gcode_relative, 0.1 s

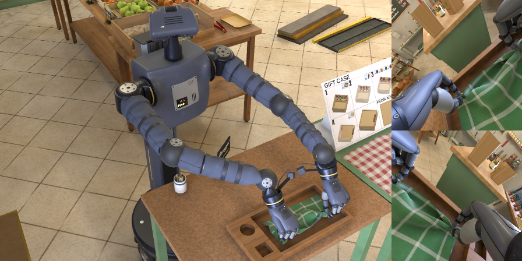R 742 -55 27, 0 0 -100, 100 -2 0, 0, tips 15 36 123, 17 50 123, 7 45 63, -10 43 56, -22 42 51. L 769 135 26, -1 0 -100, -97 26 1, 0, tips 16 -37 123, 17 -53 124, 6 -45 63, -10 -43 56, -22 -42 51. Base. Camera 1248 -795 1169, -63 47 -62, 61 79 -3

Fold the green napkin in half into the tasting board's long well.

T1 M100 (thumb) -0.2 -3.9 1.1
T1 M100 (index) -0.9 5.3 1.3
T1 M100 (middle) 0.0 -0.1 2.0
T1 M100 (ring) 0.5 -0.6 1.8
T2 M100 (thumb) -0.5 4.6 1.9
T2 M100 (index) -0.5 -5.7 2.4
T2 M100 (middle) 0.0 0.1 2.0
T2 M100 (ring) 0.5 0.5 1.7
